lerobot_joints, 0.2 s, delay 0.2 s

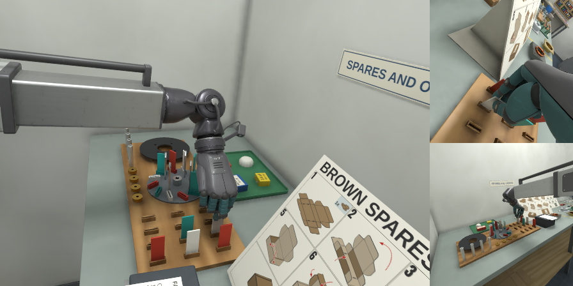R joints 8 84 215 -34 -87 95, 730 -200 929, 1 5 -100, -18 -98 -5, 0, tips 15 41 122, 23 54 121, 6 54 122, -8 30 72, -16 31 62. Torso joints 705. Base. Camera 439 -605 1335, 49 76 -43, 86 -50 9
{"j1.pos": 8.3, "j2.pos": 84.2, "j3.pos": 215.2, "j4.pos": -33.9, "j5.pos": -86.5, "j6.pos": 94.8, "grip.pos": 0, "thumb_x.pos": 14.7, "thumb_y.pos": 40.5, "thumb_z.pos": 121.5, "index_x.pos": 23.1, "index_y.pos": 53.7, "index_z.pos": 120.8, "middle_x.pos": 5.7, "middle_y.pos": 54.3, "middle_z.pos": 122.0, "ring_x.pos": -7.9, "ring_y.pos": 29.5, "ring_z.pos": 71.6, "little_x.pos": -16.4, "little_y.pos": 30.9, "little_z.pos": 62.4, "t1.pos": 705.2, "forward.pos": 0.0, "left.pos": 0.0, "turn_left.pos": 0.0}

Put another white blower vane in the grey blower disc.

{"j1.pos": 7.9, "j2.pos": 87.4, "j3.pos": 209.8, "j4.pos": -33.8, "j5.pos": -89.1, "j6.pos": 92.9, "grip.pos": 0, "thumb_x.pos": 17.0, "thumb_y.pos": 52.7, "thumb_z.pos": 116.5, "index_x.pos": 22.1, "index_y.pos": 48.7, "index_z.pos": 118.8, "middle_x.pos": 5.5, "middle_y.pos": 48.5, "middle_z.pos": 119.6, "ring_x.pos": -7.8, "ring_y.pos": 27.9, "ring_z.pos": 65.3, "little_x.pos": -16.4, "little_y.pos": 30.0, "little_z.pos": 58.7, "t1.pos": 705.2, "forward.pos": 0.0, "left.pos": 0.0, "turn_left.pos": 0.0}
